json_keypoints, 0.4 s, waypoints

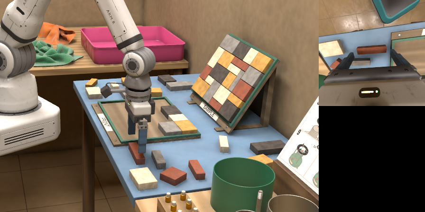R 220 -395 53, 0 0 -100, 45 89 0, 110. Camera -619 -1353 661, 64 67 -37, 73 -68 5
{"arm": {"points": [219.6, -394.6, 173.3, 190.7, -453.1, 53.4, 249.2, -337.0, 53.2]}}

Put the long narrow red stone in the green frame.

{"arm": {"points": [220.1, -395.8, 137.1, 190.7, -454.0, 17.3, 250.2, -338.4, 17.0]}}
